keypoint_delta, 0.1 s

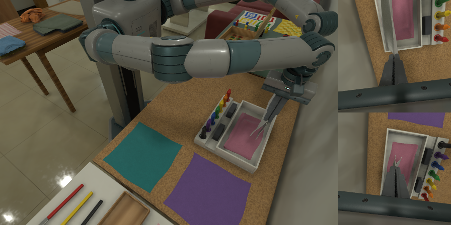R 351 508 419, 0 100 0, -84 0 55, 2. L 453 512 572, 0 100 1, -84 0 55, 2. Base. Camera 711, 0 76 66, 100 0 0

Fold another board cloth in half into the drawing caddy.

R485508465496500502504500497 L484509465505500497498500502 B500500500
